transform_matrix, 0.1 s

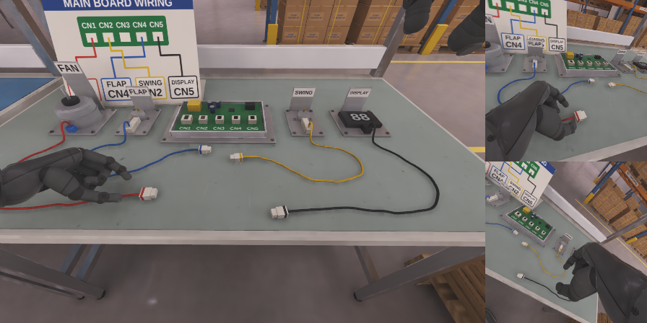R 417 -127 302, 0 0 -100, 100 0 0, 17, tips 15 24 125, 15 69 126, 6 44 75, -10 40 66, -21 39 60. L 479 230 41, 6 -72 -70, -100 -8 0, 19, tips 15 -23 124, 15 -71 125, 6 -43 75, -10 -40 66, -22 -39 60. Base. Head 0 25. Camera 267 1 324, 69 0 -72, 0 -100 0
right matrix: 0.000 1.000 -0.003 0.417 1.000 0.000 -0.001 -0.127 -0.001 -0.003 -1.000 0.302; gripper: 0.017; thumb: 0.015 0.024 0.125; index: 0.015 0.069 0.126; middle: 0.006 0.044 0.075; ring: -0.010 0.040 0.066; little: -0.021 0.039 0.060
left matrix: 0.050 -0.997 0.057 0.479 -0.695 -0.076 -0.715 0.230 0.718 -0.004 -0.696 0.041; gripper: 0.019; thumb: 0.015 -0.023 0.124; index: 0.015 -0.071 0.125; middle: 0.006 -0.043 0.075; ring: -0.010 -0.040 0.066; little: -0.022 -0.039 0.060
base: 0.000 0.000 0.000
head: 0.000 0.437

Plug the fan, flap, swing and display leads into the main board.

right matrix: 0.000 1.000 -0.002 0.418 1.000 0.000 -0.001 -0.127 -0.001 -0.002 -1.000 0.302; index: 0.015 0.068 0.125; middle: 0.006 0.044 0.074; ring: -0.010 0.040 0.067
left matrix: 0.049 -0.997 0.057 0.482 -0.695 -0.075 -0.715 0.218 0.717 -0.004 -0.697 0.029; gripper: 0.018; thumb: 0.015 -0.024 0.124; index: 0.015 -0.070 0.125; middle: 0.006 -0.043 0.074; little: -0.021 -0.040 0.059
head: 0.001 0.436
